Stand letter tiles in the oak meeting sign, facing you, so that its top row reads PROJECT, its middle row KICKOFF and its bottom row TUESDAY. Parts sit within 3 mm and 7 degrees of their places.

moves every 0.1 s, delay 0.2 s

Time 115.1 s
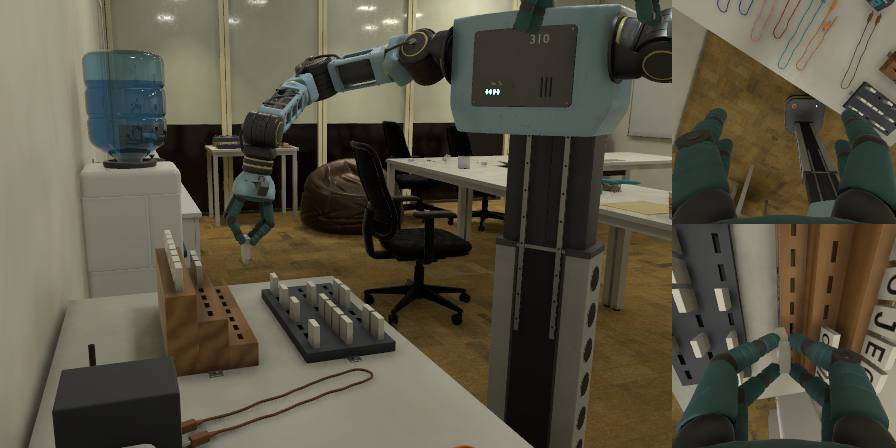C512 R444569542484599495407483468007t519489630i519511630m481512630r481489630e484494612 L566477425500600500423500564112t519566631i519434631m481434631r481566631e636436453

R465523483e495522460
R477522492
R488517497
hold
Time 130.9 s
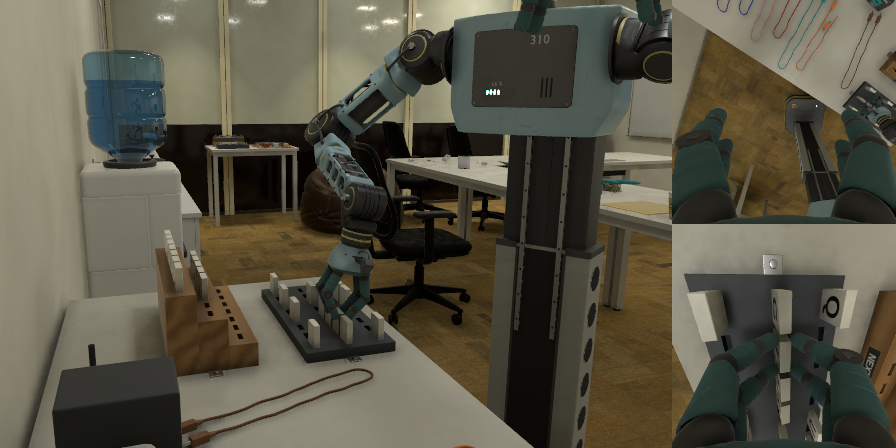C512 R498601527479597493408477468010t519488631i519514631m481513632r481488631e494520601 L566477425500600500423500564112t519566631i519434631m481434631r481566631e636436453

R500490501t500513494i500480490m500481490r500518490
R500480501t500514493i500478489m500478489r500521489e493490502
R496468499
R490461496t500513494
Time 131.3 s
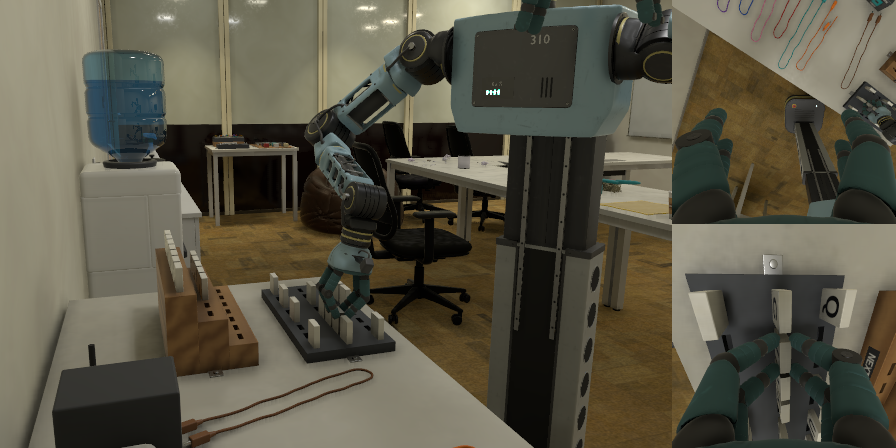C512 R498599528479597493408478468007t519490630i519512630m481512631r481489630e493519601 L566477425500600500423500564112t519566631i519434631m481434631r481566631e636436453

R474460491500500499500
R458461485
R445464480500500498500
R438468478
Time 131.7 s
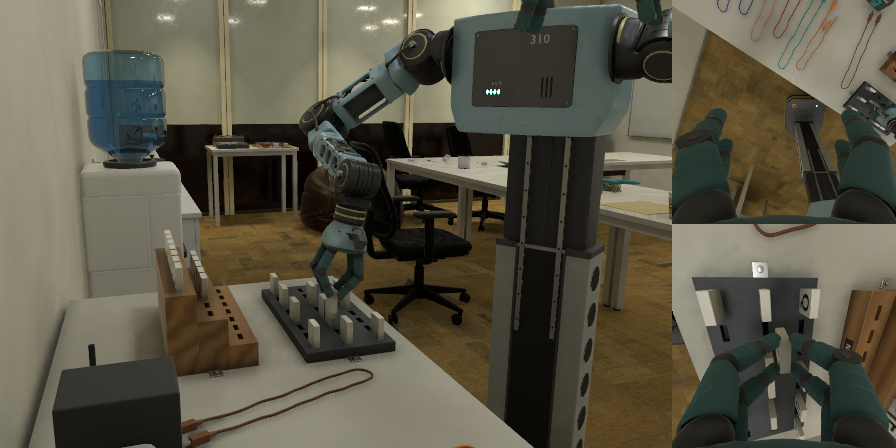C512 R492587525479598493408478468007t519490630i519512630m481512630r481489630e489513602 L566477425500600500423500564112t519566631i519434631m481434631r481566631e636436453

R435472477501500498500
R433475477
R432478478
R431482480500500499500
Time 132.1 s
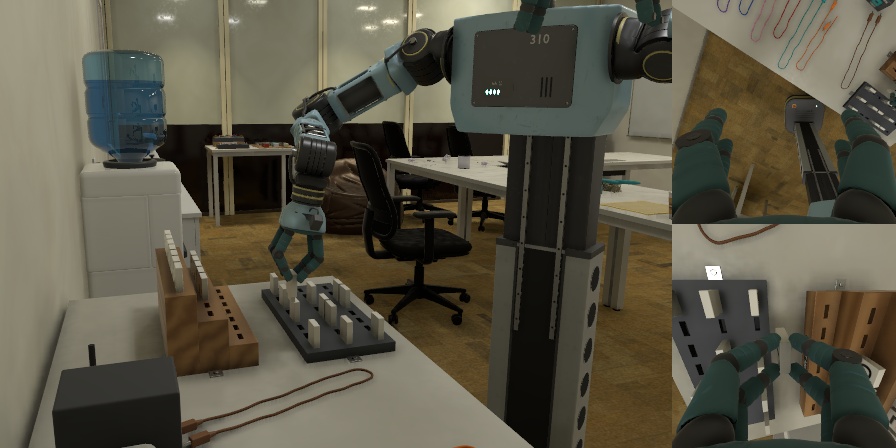C512 R471578518482598494407481468007t519490630i519512630m481512630r481489630e486510596 L566477425500600500423500564112t519566631i519434631m481434631r481566631e636436453

R431487484500500499500
R434494489500500499500
R445503497
R460511503500500500500
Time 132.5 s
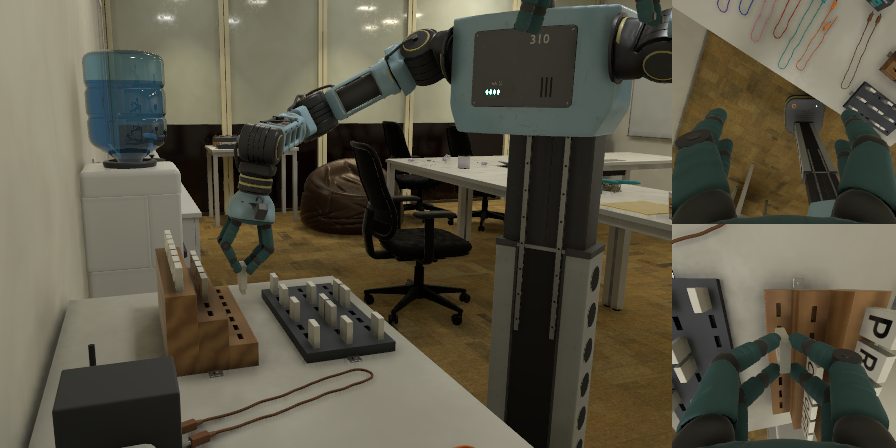C512 R448573512484599495407483468007t519490630i519512630m481512630r481489630e484509586 L566477425500600500423500564112t519566631i519434631m481434631r481566631e636436453

R477514506
R489513505e500500493
hold
R500504501
